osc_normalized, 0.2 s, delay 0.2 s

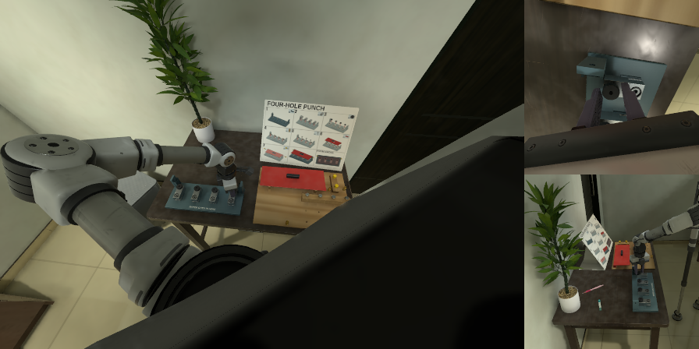R 647 -109 59, 0 0 -100, -98 22 0, 31. Camera 235 -35 702, 53 -28 -80, -47 -88 0

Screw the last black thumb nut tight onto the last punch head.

[-0.001, -0.001, -0.002, -0.002, -0.002, 0.007, 0.70]
